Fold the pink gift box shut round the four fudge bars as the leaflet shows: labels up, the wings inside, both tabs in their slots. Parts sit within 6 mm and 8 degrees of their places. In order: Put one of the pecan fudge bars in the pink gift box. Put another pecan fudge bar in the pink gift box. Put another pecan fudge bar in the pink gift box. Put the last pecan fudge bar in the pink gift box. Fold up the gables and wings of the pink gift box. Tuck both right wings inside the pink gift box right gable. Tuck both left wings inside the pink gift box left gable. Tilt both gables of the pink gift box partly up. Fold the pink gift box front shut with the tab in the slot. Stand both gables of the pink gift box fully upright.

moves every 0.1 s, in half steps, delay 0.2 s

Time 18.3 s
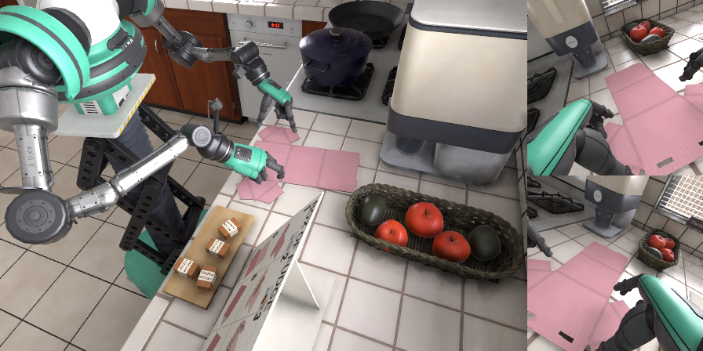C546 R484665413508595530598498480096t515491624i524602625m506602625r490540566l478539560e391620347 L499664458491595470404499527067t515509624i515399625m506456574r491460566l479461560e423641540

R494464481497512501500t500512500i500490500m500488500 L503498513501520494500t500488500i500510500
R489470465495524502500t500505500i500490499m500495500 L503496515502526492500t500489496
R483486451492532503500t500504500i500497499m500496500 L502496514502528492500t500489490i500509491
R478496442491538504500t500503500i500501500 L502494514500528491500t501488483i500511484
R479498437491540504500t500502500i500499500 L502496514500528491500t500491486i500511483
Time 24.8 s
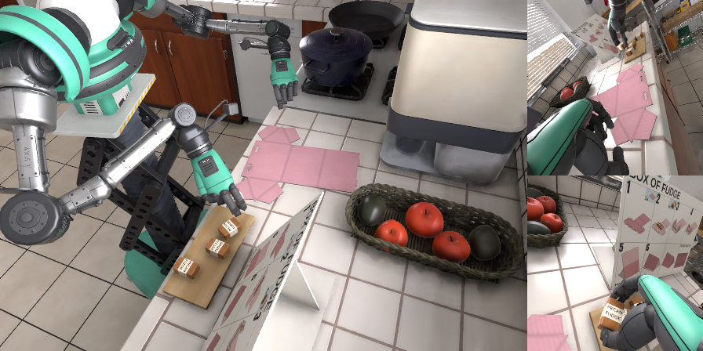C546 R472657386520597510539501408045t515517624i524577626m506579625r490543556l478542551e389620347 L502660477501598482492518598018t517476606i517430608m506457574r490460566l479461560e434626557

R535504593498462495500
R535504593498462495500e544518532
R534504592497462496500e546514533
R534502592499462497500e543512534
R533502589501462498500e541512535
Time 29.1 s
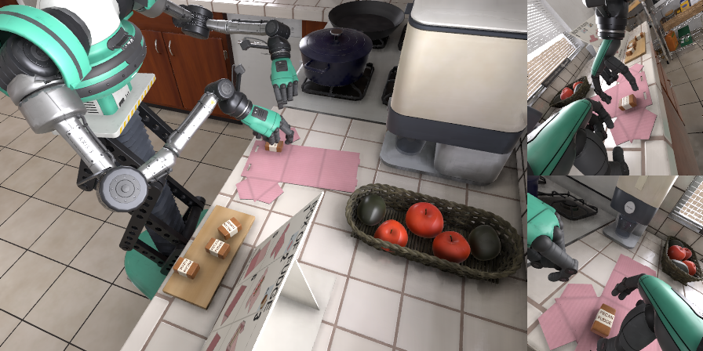C546 R493664445507597523597499475071t514504624i524590626m506591625r490540566l478539560e417632372 L502660477501598482492518598018t517476606i517430608m506457574r490460566l479461560e434626557

R484496462497460496500
R485496463497460496500
R484496462496462495500
R484494462496462495500
R484494460496462495500e478450450
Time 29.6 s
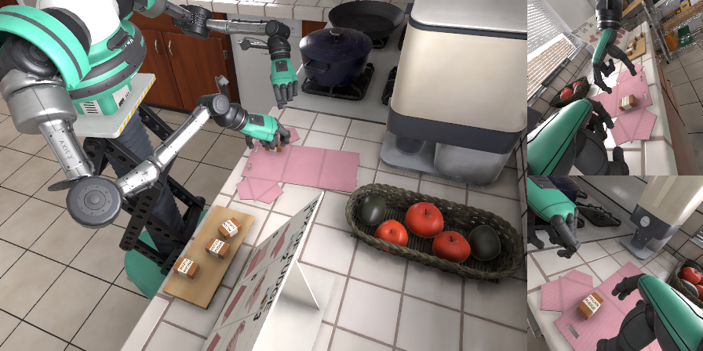C546 R489662436503598521599495510072t514504624i524590626m506591625r490540566l478539560e411624358 L502660477501598482492518598018t517476606i517430608m506457574r490460566l479461560e434626557

R485494459497460496500
R485494459497460496500
R485496459496462495500
R486496457496462495500
R486494457497462496500
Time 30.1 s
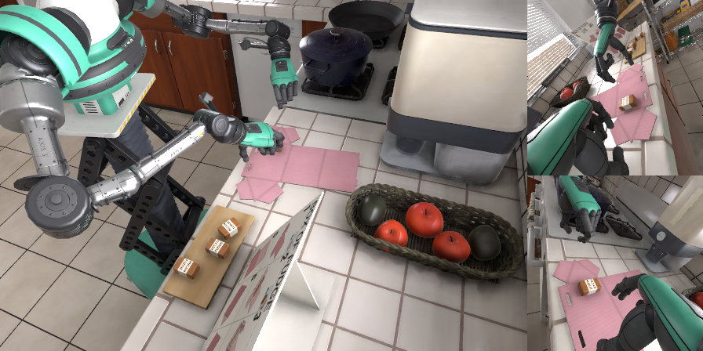C546 R485661426500598518590492544072t514504624i524590626m506591625r490540566l478539560e405612346 L502660477501598482492518598018t517476606i517430608m506457574r490460566l479461560e434626557

R487492455497462496500
R487492455495460497500
R487492455495460497500
R488492453496460498500
R488494453496460498500
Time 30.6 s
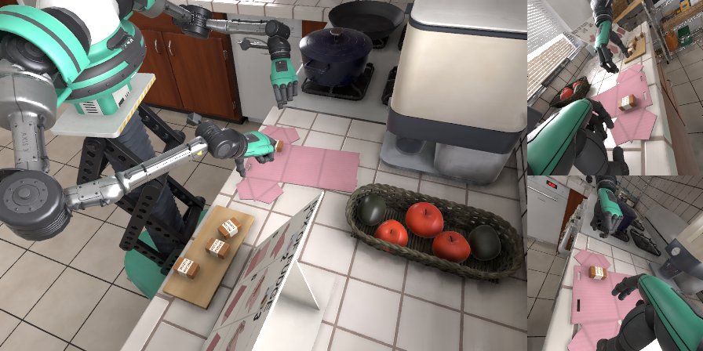C546 R481660414497599514569492572072t514504624i524590626m506591625r490540566l478539560e401603340 L502660477501598482492518598018t517476606i517430608m506457574r490460566l479461560e434626557

R488492453496460498500
R486492452495460497500
R487492451495462497500
R487492451496462498500
R487492451496460498500
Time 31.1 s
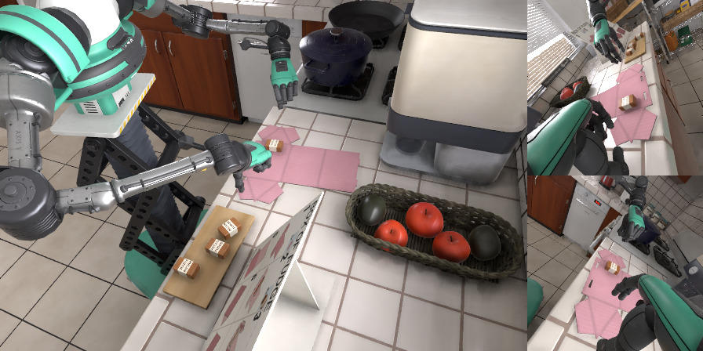C546 R478658402496599510539493592072t514504624i524590626m506591625r490540566l478539560e399600338 L502660477501598482492518598018t517476606i517430608m506457574r490460566l479461560e434626557

R486492452495460497500
R485494454495460497500
R484496453495460497500
R484498453494460499500
R483500455494462499500
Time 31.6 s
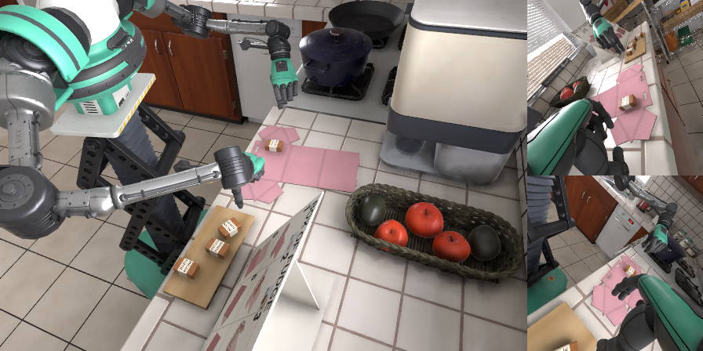C546 R474656389496600505504495600072t514504624i524590626m506591625r490540566l478539560e400599338 L502660477501598482492518598018t517476606i517430608m506457574r490460566l479461560e434626557

R483500459495462497500
R484502462495460497500
R483502467495460497500
R484502469495460497500
R483502468496460495500
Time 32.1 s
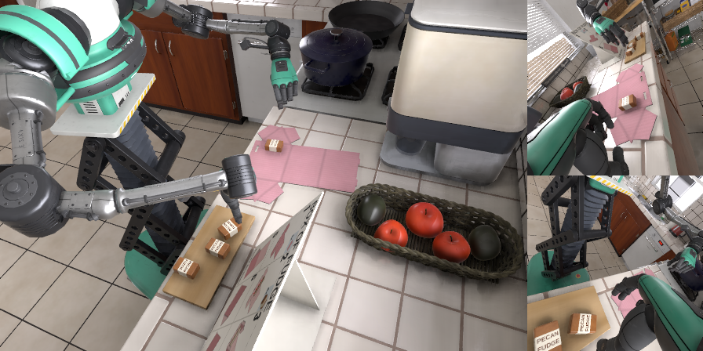C546 R470656378498600500469499595072t514504624i524590626m506591625r490540566l478539560e402599339 L502660477501598482492518598018t517476606i517430608m506457574r490460566l479461560e434626557

R483504468496462495500
R482506470497462496500
R482506470495460497500e505492498
R480506469495460497500
R480506469496462495500
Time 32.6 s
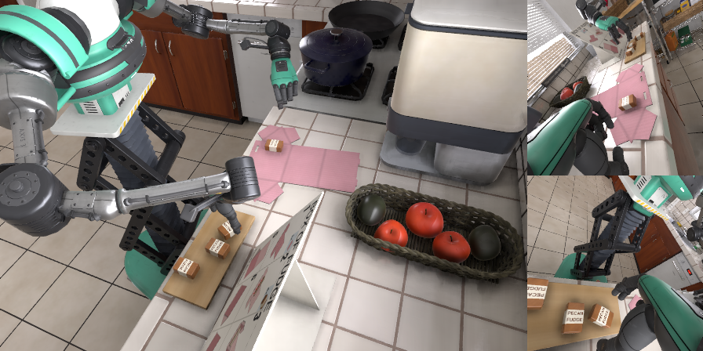C546 R466657369502600498438503579072t514504624i524590626m506591625r490540566l478539560e403599339 L502660477501598482492518598018t517476606i517430608m506457574r490460566l479461560e434626557

R480506469496462495500
R480508469496462495500
R481506472496464498500
R487504482498476499500
hold
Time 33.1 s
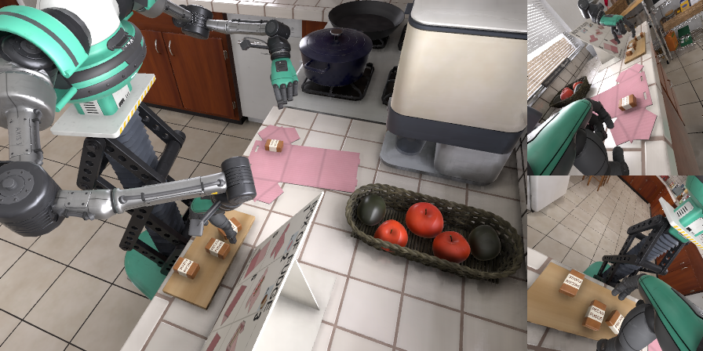C546 R461658361507600496415508553072t514504624i524590626m506591625r490540566l478539560e402597338 L502660477501598482492518598018t517476606i517430608m506457574r490460566l479461560e434626557

hold
hold
R499518502t501503500i500497500m500497500
R497538501498500499500t501505500i500499500m500498500
R497548501t500502500
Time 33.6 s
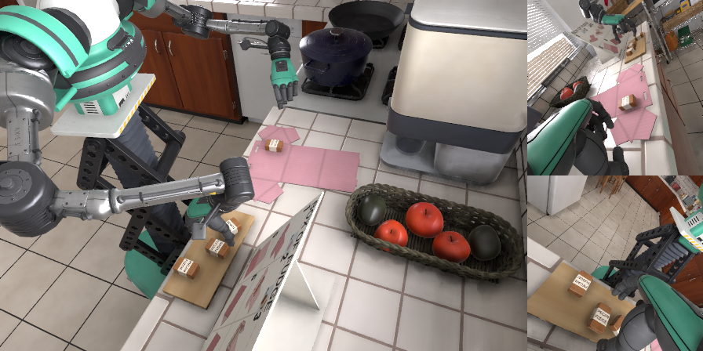C546 R460659360508600497412508546072t514504624i524590626m506591625r490540566l478539560e401597338 L502660477501598482492518598018t517476606i517430608m506457574r490460566l479461560e434626557

R497544501t500502500m500499500
R497540501t500506500i500497500m500496500r500500499l500501499
R500534500t500501500i500502500m500500499r500500501l501500500
R500520500t500499500i500499500m500499500
R500512500t500502500i500498500m500497500r500500501
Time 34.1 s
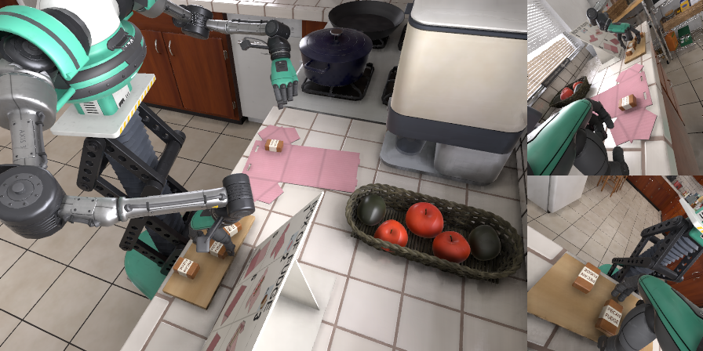C546 R459670360508600496412509546062t515509624i524588626m506587625r490540565l478539559e402600339 L502660477501598482492518598018t517476606i517430608m506457574r490460566l479461560e434626557

Rt500508500i500493500m500491500
Rt500511500i500488500m500488500
Rt500504500i500488500m500494500
Rt500503500m500495500
Ri499498500m500499500r500500499
